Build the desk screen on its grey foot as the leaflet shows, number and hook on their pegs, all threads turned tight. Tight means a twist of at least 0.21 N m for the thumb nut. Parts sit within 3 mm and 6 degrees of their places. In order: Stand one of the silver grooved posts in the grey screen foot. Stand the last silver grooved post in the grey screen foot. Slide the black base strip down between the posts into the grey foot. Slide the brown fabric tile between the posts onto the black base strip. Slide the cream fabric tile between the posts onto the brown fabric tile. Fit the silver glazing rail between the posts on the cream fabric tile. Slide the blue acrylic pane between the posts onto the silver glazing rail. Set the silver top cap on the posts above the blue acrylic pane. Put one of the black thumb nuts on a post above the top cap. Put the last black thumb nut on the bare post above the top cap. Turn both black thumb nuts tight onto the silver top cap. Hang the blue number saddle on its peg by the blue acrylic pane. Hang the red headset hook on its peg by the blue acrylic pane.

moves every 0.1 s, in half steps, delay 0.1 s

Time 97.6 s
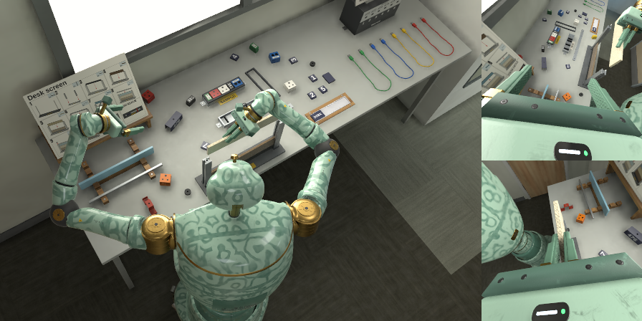C562 R515893473434563459447499585009e608884459 L427869479557561554568500427110e381874389

R525516487
hold
hold
hold
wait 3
R487502512501502498500
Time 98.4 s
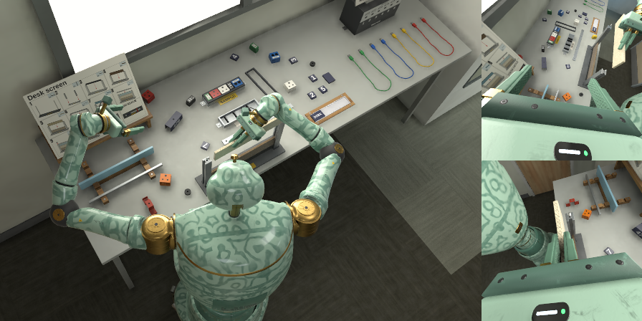C562 R518896471436563457444500583009e611885458 L427869479557561554568500427110e381874389

R473506525503502497500
R473520522501502496500
R484534512
R496534505501502498500
R500524500
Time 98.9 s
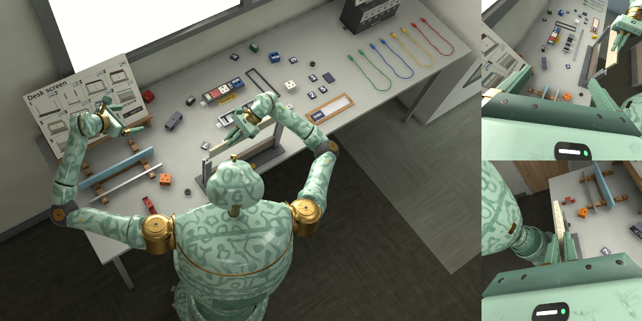C562 R514902476436564458446501584009e606887460 L427869479557562554568500427110e381874389

R500514497
R495510496
R498514499499500502500
R501518498499500504500
R503512500
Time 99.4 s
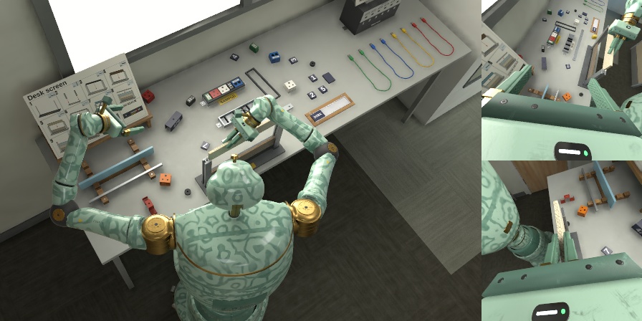C562 R513906475435563458446501584009e606889459 L427869479557561554568500427110e381874389

hold
hold
hold
R501502498
R501520498
R501542498
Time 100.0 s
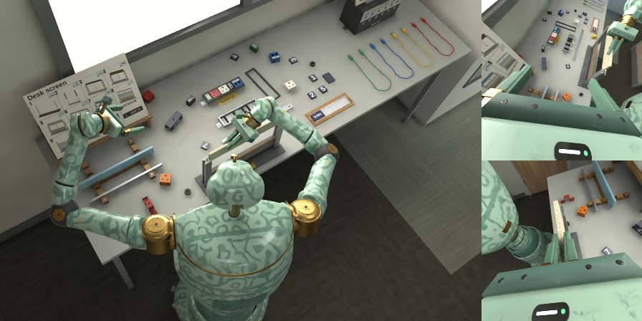C562 R514908475435563458446500584009e607890459 L427869479557561554568500427110e381874389

R500568500
R501584498498500499500
R501588498
R501578498500500500500
R501558498
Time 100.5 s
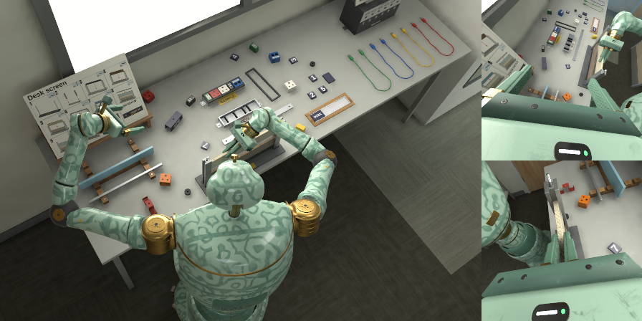C562 R514928476435563457446501584009e606899456 L427869479557562554568500427110e381874389

R501538498
R501526498
R500518500
R500510500
hold
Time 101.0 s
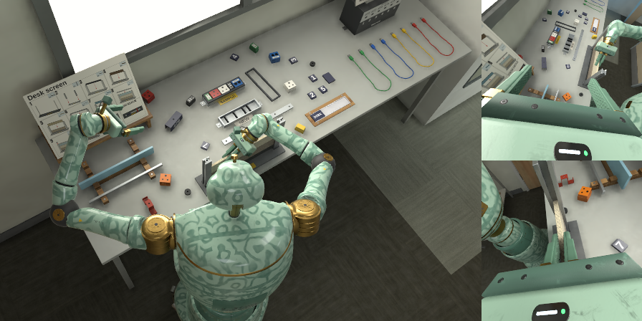C562 R514935476435563457446501584009e606902455 L427869479557561554568500427110e381874389

hold
R500500500
hold
hold
hold
R500498500
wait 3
R501498498500500500514 L501498498500500500460
R501500498 L501498498500500500460
